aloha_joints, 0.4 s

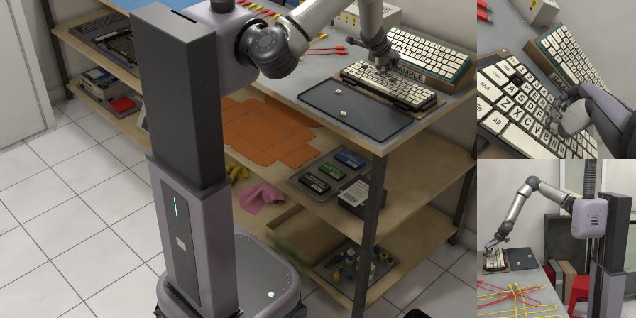R joints 124 10 12 97 -123 -17 117, 576 -137 36, -1 -1 -100, 100 -7 -1, 0, tips 14 30 90, 16 46 91, 5 37 61, -8 34 54. Torso joints 792. Base. Camera -784 -1043 976, 50 60 -62, 75 -66 -4
[2.170, 0.182, 0.214, 1.693, -2.152, -0.305, 2.035, 0.00, 0.014, 0.030, 0.090, 0.016, 0.046, 0.091, 0.005, 0.037, 0.061, -0.008, 0.034, 0.054, 0.792, 0.000, 0.000, 0.000]

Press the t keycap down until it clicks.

[2.163, 0.188, 0.218, 1.691, -2.161, -0.310, 2.038, 0.00, 0.014, 0.031, 0.090, 0.016, 0.048, 0.091, 0.005, 0.037, 0.063, -0.008, 0.034, 0.056, 0.792, 0.000, 0.000, 0.000]
